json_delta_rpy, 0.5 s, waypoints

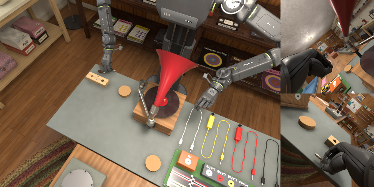R 317 -343 26, -1 11 -99, 100 10 0, 10, tips 12 26 104, 20 51 105, 4 46 105, -8 34 52, -17 33 47. L 460 259 230, 59 -17 -79, -76 20 -62, 0, tips 13 -35 104, 20 -42 105, 5 -41 105, -8 -35 51, -18 -34 46. Base. Camera 938 162 989, -48 -21 -85, -44 90 3

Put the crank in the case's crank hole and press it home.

{"right": {"position": {"x": 0.0, "y": 0.0, "z": 14.0}, "rotation": {"roll": -0.2, "pitch": -0.1, "yaw": -0.1}, "grip": 0.00, "thumb": {"thumb_x": 2.1, "thumb_y": 17.2, "thumb_z": -6.0}, "index": {"index_x": -1.5, "index_y": -8.8, "index_z": -2.9}, "middle": {"middle_x": -0.2, "middle_y": -8.3, "middle_z": -4.1}, "ring": {"ring_x": 0.0, "ring_y": -0.1, "ring_z": -3.3}, "little": {"little_x": -0.3, "little_y": 0.5, "little_z": -2.7}}, "left": {"position": {"x": -0.2, "y": 0.1, "z": -0.1}, "thumb": {"thumb_x": -0.1, "thumb_y": -3.1, "thumb_z": -0.6}, "index": {"index_x": -1.2, "index_y": 1.8, "index_z": -0.5}, "middle": {"middle_x": -0.1, "middle_y": 1.0, "middle_z": 0.0}, "ring": {"ring_x": 0.0, "ring_y": -0.1, "ring_z": 0.0}, "little": {"little_x": 0.2, "little_y": -0.1, "little_z": 0.0}}, "base": {"forward": 0.0, "left": 0.1, "turn_left": 0.0}}
